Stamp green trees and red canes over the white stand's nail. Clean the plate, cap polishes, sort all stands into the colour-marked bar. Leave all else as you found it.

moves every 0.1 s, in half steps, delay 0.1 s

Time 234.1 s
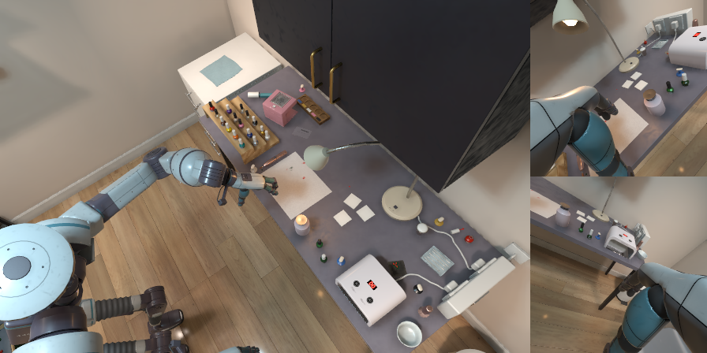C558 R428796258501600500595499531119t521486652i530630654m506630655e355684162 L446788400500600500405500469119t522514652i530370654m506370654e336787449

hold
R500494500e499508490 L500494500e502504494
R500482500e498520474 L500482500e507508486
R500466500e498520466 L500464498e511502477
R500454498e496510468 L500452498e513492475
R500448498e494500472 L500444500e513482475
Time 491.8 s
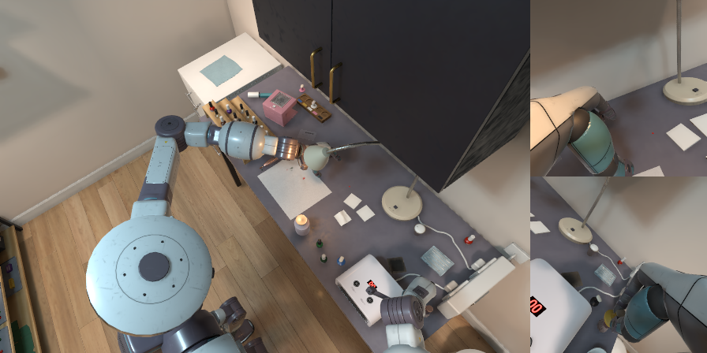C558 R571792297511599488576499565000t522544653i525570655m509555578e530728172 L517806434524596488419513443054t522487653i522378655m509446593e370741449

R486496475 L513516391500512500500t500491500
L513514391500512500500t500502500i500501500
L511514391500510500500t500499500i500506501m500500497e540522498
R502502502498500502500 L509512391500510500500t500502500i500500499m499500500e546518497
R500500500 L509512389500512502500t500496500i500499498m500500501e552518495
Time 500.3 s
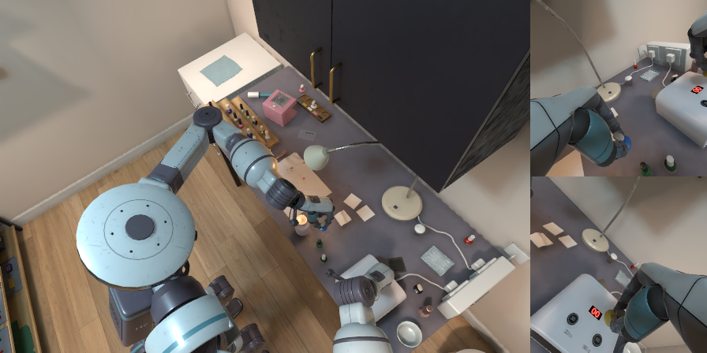C558 R544792313511599487576500564000t522544653i525570655m509555578e513728186 L506795373507598481406500466000t522458653i525431655m509445579e403747462

B503536505
B503538506
B503539506
B503540506
B504540506
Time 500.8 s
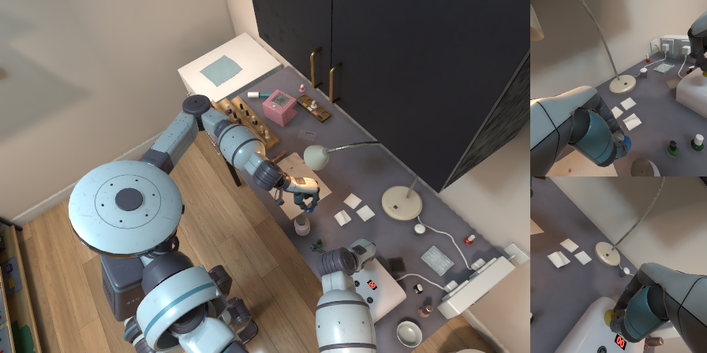C558 R533792336511599487575500566000t522544653i525570655m509555578e503728210 L493795395507598481407500464000t522458653i525431655m509445579e387747483

B504540507
B503541506
B503541506
B503541506
B504541507
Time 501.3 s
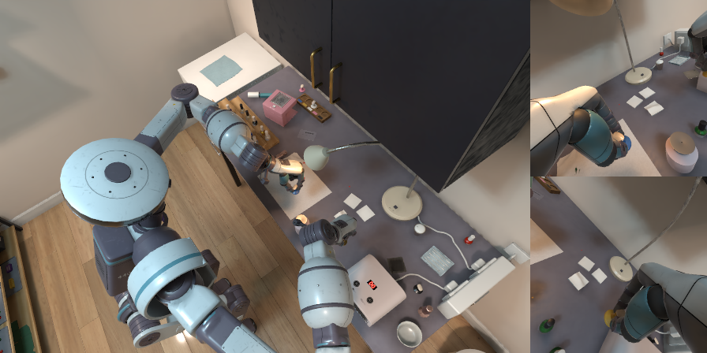C558 R521792358511599487573500568000t522544653i525570655m509555578e495728231 L480795416508598481408500462000t522458653i525431655m509445579e372747502

Rt504511497 B504541506
B503540506
B503539506
B503538506
B503537505
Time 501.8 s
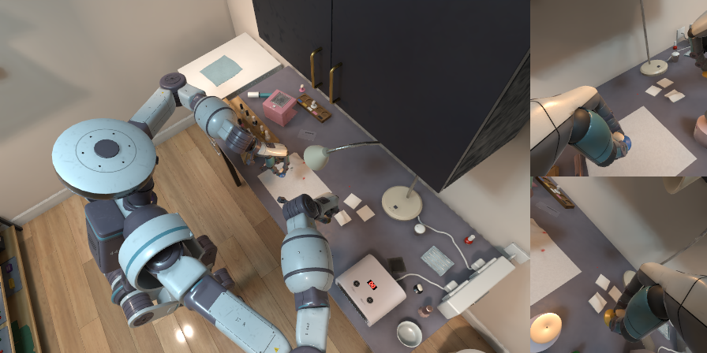C558 R510792378511599487572500569000t523544653i525570655m509555578e487728248 L468795435508598481408500460000t522458653i525431655m509445579e360747517

B503535505
B503534505
B503532505
B503530505
B502528505
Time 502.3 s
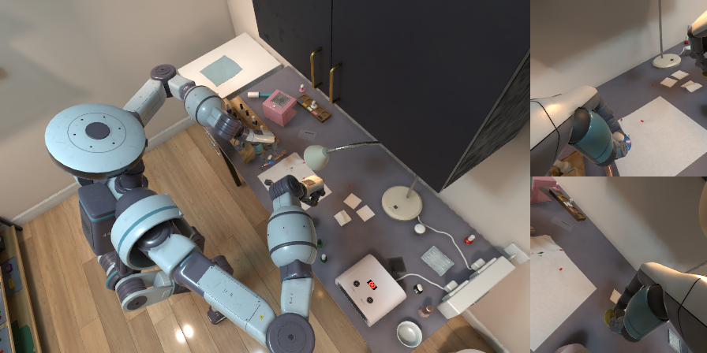C558 R498792398512599488571500571000t524544653i525570655m509555578e477728269 L455795454509598481409500458000t522458653i525431655m509445579e344747535

B502526504
Rt501511497 B502524503
B502521503
B502518503
B501516503
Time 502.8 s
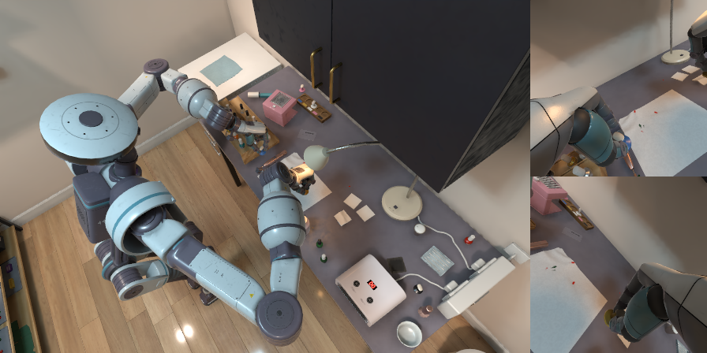C558 R492792409512599488570500572000t523544653i525570655m509555578e473728279 L447795464509598481410500457000t522458653i525431655m509445579e336747543

B501514502
Lt504488496 B501511501
B501508501
B500505501
hold
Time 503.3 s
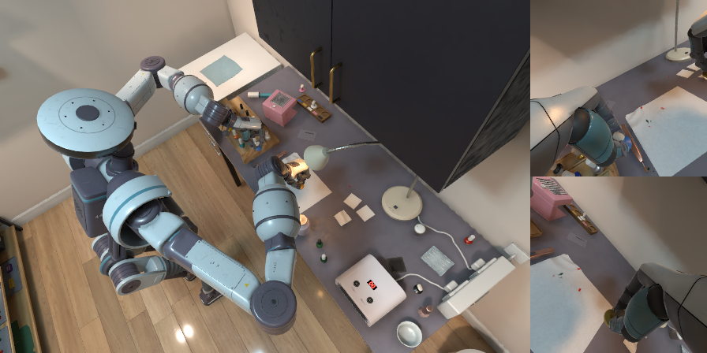C558 R488792415512599488569500572000t523544653i525570655m509555578e469728286 L443795470509598481410500456000t523458653i525431655m509445579e331747549

hold
hold
hold
hold
hold
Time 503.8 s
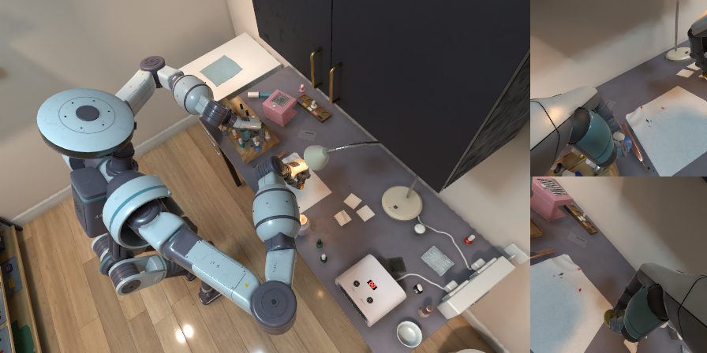C558 R488792415512599488569500572000t523544653i525570655m509555578e469728286 L443795470509598481410500456000t524458653i525431655m509445579e331747549

hold
Re498514500 Lt501488497
hold
Re498520496
hold
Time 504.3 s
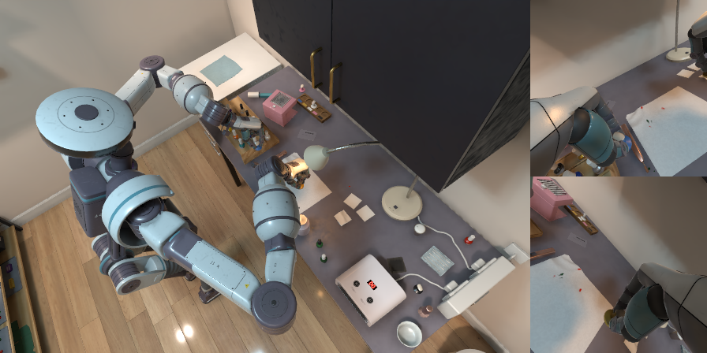C558 R488792415512599488569500572000t523544653i525570655m509555578e469730286 L443795470509598481410500456000t523458653i525431655m509445579e331747549

Re498518498
hold
Re498518498
hold
Re498520500
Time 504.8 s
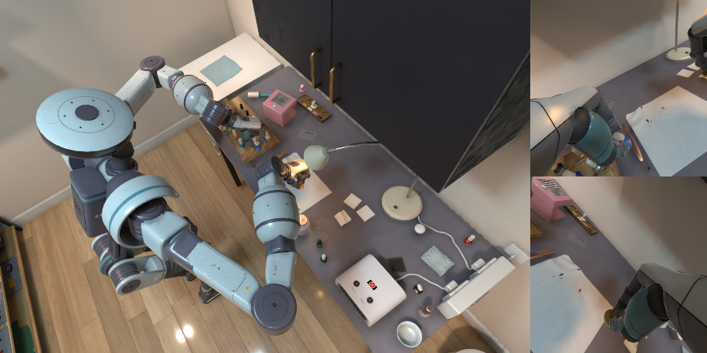C558 R488792415512599488569500572000t523544653i525570655m509555578e468734286 L443795470509598481410500456000t523458653i525431655m509445579e331747549

hold
Re498520500
hold
Re498522500
Re498522504
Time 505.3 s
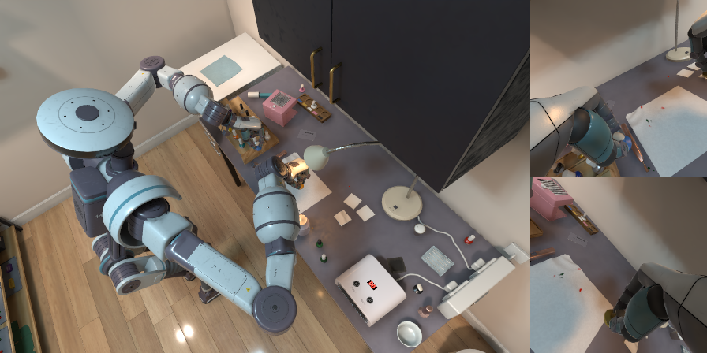C558 R488792415512599488569500572000t523544653i525570655m509555578e468739286 L443795470509598481410500456000t523458653i525431655m509445579e331747549

Re496528500
hold
Re496524502
Re496528502
Re496530504
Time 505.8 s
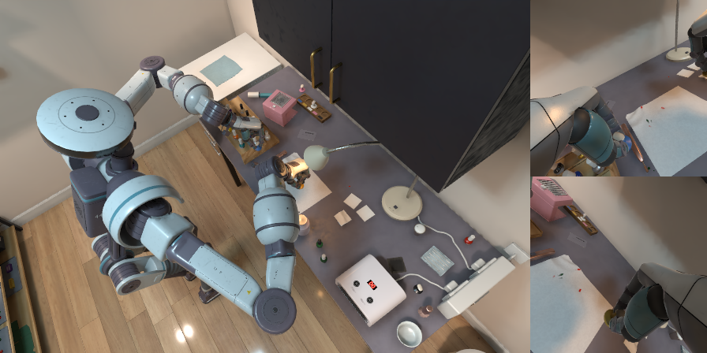C558 R488792415512599488569500572000t523544653i525570655m509555578e467745286 L443795470509598481410500456000t523458653i525431655m509445579e331747549

Re496528504
hold
hold
hold
R493500524 L507496522
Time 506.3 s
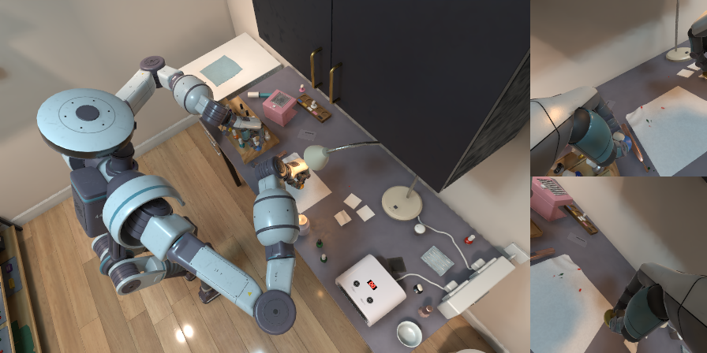C558 R488792415512599488569500572000t523544653i525570655m509555578e466749286 L443795470509598481410500456000t523458653i525431655m509445579e331747549

R489498551 L515494547
R483498579 L523490575
R480498597 L528488592e467480510
R479498608 L530486602e467476510
R479498610t500511497i501489497 L529488606e468480508
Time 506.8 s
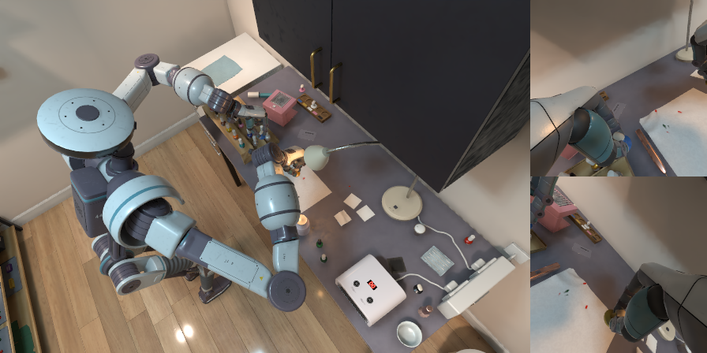C558 R484791432511599488569500572000t523544653i525570655m509555578e472763304 L449793487509598481410500456000t523458653i525431655m509445579e325744551

R487498611498502498500 L523492607e464486508
R495500611498506498500 L519494607e468488506
R507502612500508498500 L517498607e470490506
R517504609502510498500 L515500609
R523506607502512500500 L513502609
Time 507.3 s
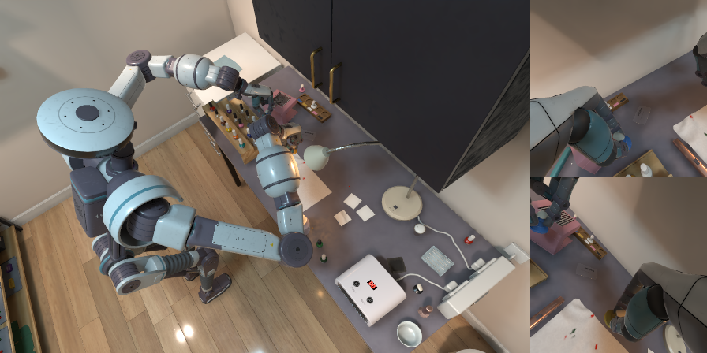C558 R484791464511598487573501568000t521544653i524571655m509555578e479776346 L455792518508598481410499456000t523458653i525431655m509445579e316740553

R527506609500514498500 L513502609
R529508608500514498500e493500611 L511504610e490496501
R529508608502512498500e490494605 L511504610e496494500
R531506606502512498500e488492601 L513500607e502496500
R530508604502514498500e484490603 L512502605e508500500
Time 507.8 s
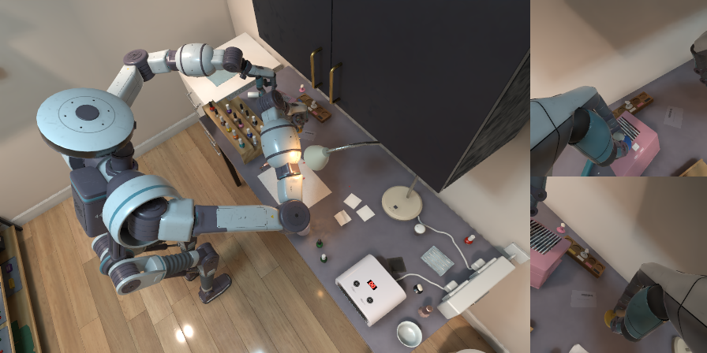C558 R491792490509598485580502560000t521544653i524571655m509555578e478777370 L458792544508598481410499456000t523458653i525431655m509445579e315739553

R531508606502514498500e478486602 L513502607e514500499
R529510608502512498500e474482600 L513504609502502498500e520502497
R527512609502510496500e470480598 L515506609502506498500e530506496
R523518607502508496500e466480596 L517508607500508498500e540508494
R520524605504506498500e462480593 L516510605500510500500
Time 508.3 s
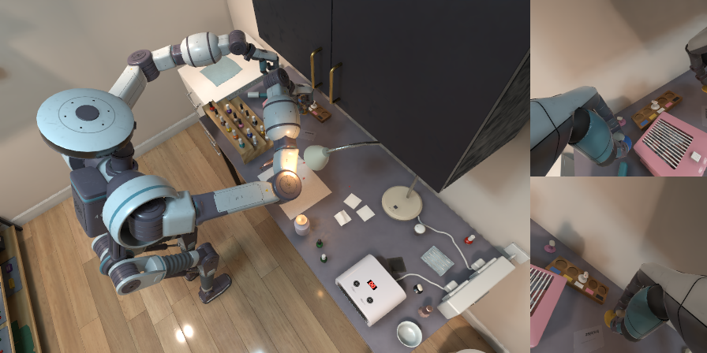C558 R498795521508598483587502550000t521544653i524571655m509555578e470771404 L462794575508598480408499460000t523458653i525431655m509445579e322740552

R518530605504504498500e457478591 L516510601502512500500
R514536603 L513508583502510498500
R510538602 L510508560502508500500
R507538588 L506502532t500488496
R506540570 L503498510
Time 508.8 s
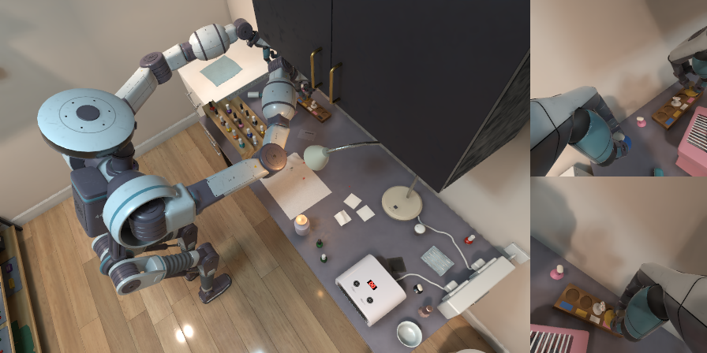C558 R502804548507598483588502548000t521544653i524571655m509555578e456764430 L465796594506598479405499468000t523458653i525431655m509445579e335742549

R509544544
R508546526
R509548513 L500500498502500500500
R508546507
R506530504
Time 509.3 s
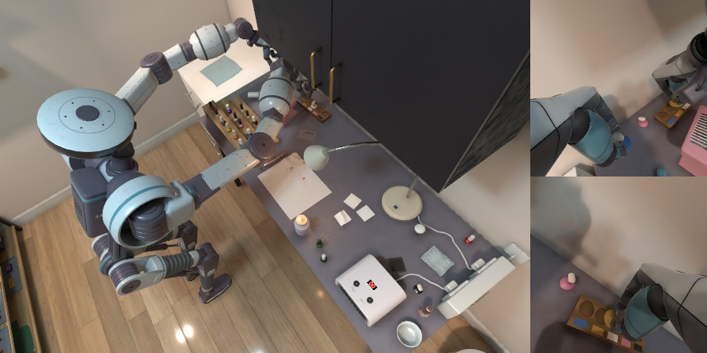C558 R503814555508598484588501548000t521544653i524571655m509555578e449763437 L465796594506598481405500468000t522458653i525431655m509445579e335742549

hold
hold
hold
hold
hold
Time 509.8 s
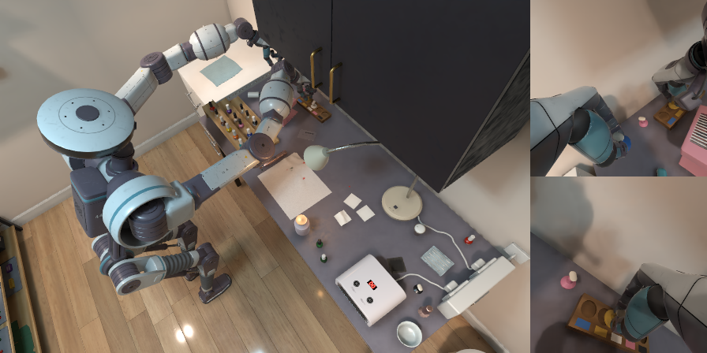C558 R504816555508598485588500548000t521544653i524571655m509555578e448764438 L465796594506598481405500468000t522458653i525431655m509445579e335742549

L502502500
Lt502488496i501511496
hold
hold
R502506504
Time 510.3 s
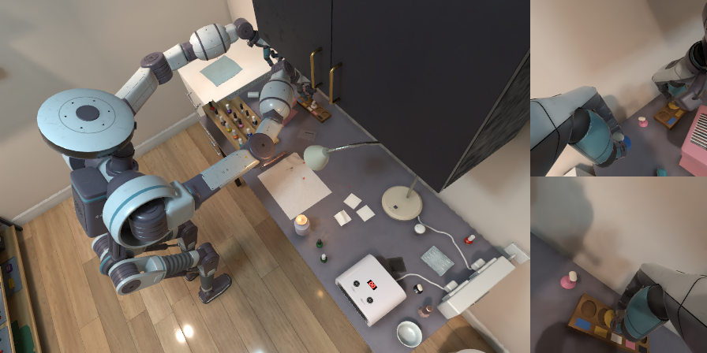C558 R504816555508598485588500548000t521544653i524571655m509555578e448764438 L465796594506598481405500468000t522458653i524431655m509445579e335742549

R507518510
R507524512
R504522508 L500500500
R502518502t503510497
R500512500
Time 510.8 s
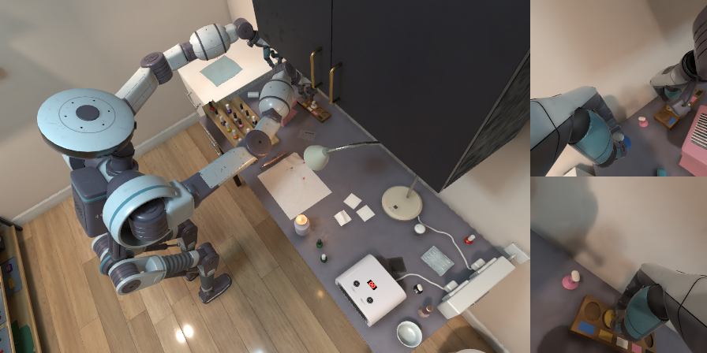C558 R505821557508598485588500548000t522544653i524571655m509555578e445764441 L465796594506598481405500468000t522458653i524431655m509445579e335742549

R500508498
R500506500
R500508500
R500506500
hold
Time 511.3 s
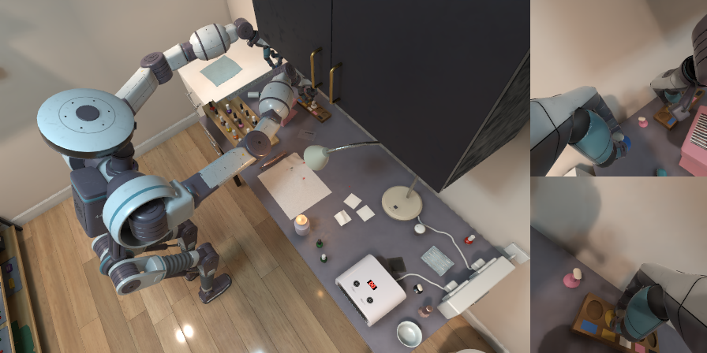C558 R505823557508598485588500548000t522544653i524570655m509555578e444764441 L465796594506598481405500468000t522458653i524431655m509445579e335742549

R500504500
R500504500
hold
hold
Rt501506498i501495498
